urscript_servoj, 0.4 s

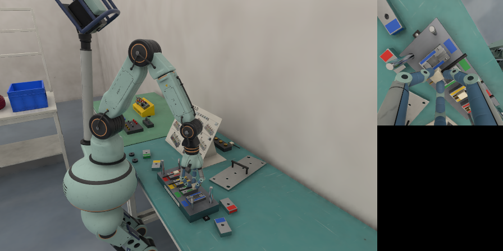R joints 49 23 125 4 26 -162, 235 -319 102, -3 -7 -100, -34 94 -6, 19, tips 0 -22 146, 12 8 145, -13 8 144. Torso joints 280. Base. Camera -211 -1118 765, 44 81 -39, 88 -48 -2
servoj([0.8574, 0.3934, 2.1744, 0.0729, 0.4525, -2.8298])
rq_move(222)
set_thumb([0.000, -0.022, 0.146])
set_index([0.012, 0.008, 0.145])
set_middle([-0.013, 0.008, 0.144])
set_torso([0.280])
set_base([0.000, 0.000, 0.0000])

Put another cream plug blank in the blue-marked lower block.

servoj([0.8557, 0.3916, 2.1765, 0.0711, 0.4517, -2.8264])
rq_move(249)
set_thumb([0.000, -0.007, 0.139])
set_index([0.009, -0.003, 0.141])
set_middle([-0.013, -0.002, 0.141])
set_base([0.000, -0.025, 0.0012])
